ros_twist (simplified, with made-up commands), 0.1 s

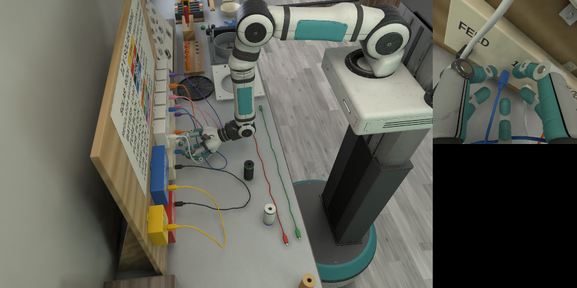R 663 -36 108, 93 0 -38, -11 -95 -28, 46, tips 0 -31 146, 29 -9 147, 18 25 146, -18 25 147, -29 -10 147. Base. Camera 561 767 1059, -1 -65 -76, -100 8 -5

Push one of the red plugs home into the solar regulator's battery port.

twist: {linear: {x: -0.029, y: 0.000, z: 0.060}, angular: {x: 0.00, y: 0.08, z: 0.00}}
gripper: {position: 0.046}
thumb: {thumb_x: 0.000, thumb_y: 0.000, thumb_z: 0.000}
index: {index_x: 0.000, index_y: 0.000, index_z: 0.000}
middle: {middle_x: 0.000, middle_y: 0.000, middle_z: 0.000}
ring: {ring_x: 0.000, ring_y: 0.000, ring_z: 0.000}
little: {little_x: 0.000, little_y: 0.000, little_z: 0.000}
cmd_vel: {linear: {x: 0.000, y: 0.000}, angular: {z: 0.00}}
